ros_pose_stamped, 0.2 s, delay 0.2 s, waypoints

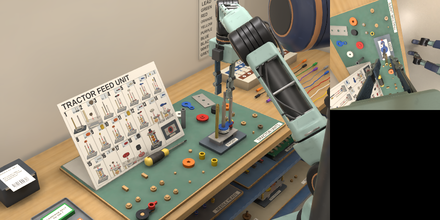R 639 -41 1030, 0 1 -100, -91 -41 -1, 34. Base. Camera -520 593 1748, 81 -29 -52, -36 -93 -4
pose: {position: {x: 0.6388, y: -0.0411, z: 1.0297}, orientation: {x: -0.838, y: 0.545, z: 0.001, w: 0.003}}
gripper: {position: 0.0340}
base: {forward: 0.0000, left: 0.0000, turn_left: 0.000}

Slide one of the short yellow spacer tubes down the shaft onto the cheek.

pose: {position: {x: 0.6136, y: 0.0090, z: 1.0077}, orientation: {x: -0.841, y: 0.542, z: 0.005, w: 0.000}}
